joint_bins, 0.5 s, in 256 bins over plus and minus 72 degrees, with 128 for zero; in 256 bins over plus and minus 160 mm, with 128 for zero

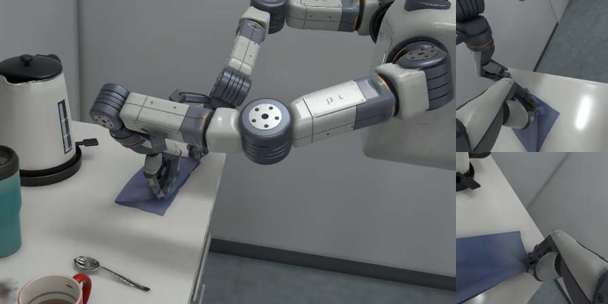R joints 89 -2 -111 83 -110 98 -33, 441 5 32, 2 3 -100, 51 -86 -2, 0, tips 15 36 125, 21 49 125, 4 48 125, -13 47 121, -28 49 109. L joints 68 24 -60 42 95 -102 -112, 483 166 33, 2 0 -100, 61 79 1, 0, tips 15 -41 123, 21 -56 125, 4 -56 125, -12 -51 122, -28 -54 109. Torso joints 642. Camera 310 1036 628, 5 -87 -49, -99 -12 11

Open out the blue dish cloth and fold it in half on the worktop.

123 126 130 124 120 129 121 1 128 128 128 128 128 128 128 128 128 128 128 128 128 128 128 125 131 129 130 129 130 130 1 128 128 128 128 128 128 128 128 128 128 128 128 128 128 128 129
